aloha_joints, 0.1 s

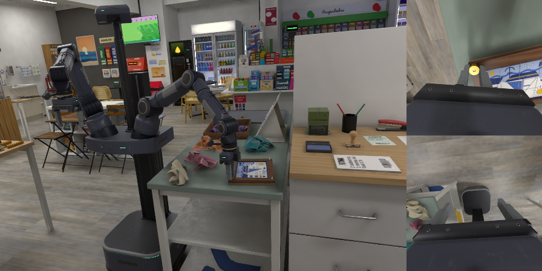R joints -47 35 -18 83 -7 74 34, 445 5 306, 0 0 -100, 0 -100 0, 110. L joints 69 47 12 63 -22 55 -152, 308 698 42, 0 0 -100, -98 18 0, 24. Torso joints 557. Base. Camera 1420 985 576, -90 -33 -28, -32 95 -8
[1.205, 0.813, 0.213, 1.101, -0.391, 0.954, -2.656, 0.21, -0.814, 0.614, -0.311, 1.444, -0.126, 1.292, 0.587, 1.00, 0.557, 0.000, 0.000, 0.000]

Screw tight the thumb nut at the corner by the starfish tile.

[1.203, 0.813, 0.212, 1.098, -0.390, 0.958, -2.654, 0.31, -0.814, 0.614, -0.311, 1.444, -0.126, 1.292, 0.586, 1.00, 0.557, 0.000, 0.000, 0.000]
